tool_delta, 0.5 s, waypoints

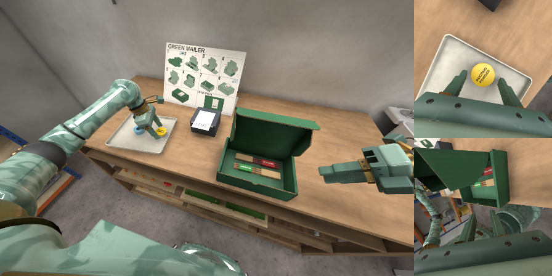R 303 325 152, -68 70 20, 68 71 -19, 30. L -225 464 435, 26 97 2, 8 0 -100, 69. Base. Head 17 50. Camera 1297, 0 77 64, 100 0 0

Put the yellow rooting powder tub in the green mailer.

R500500500500500500499 L497500511500500500475 B500500500
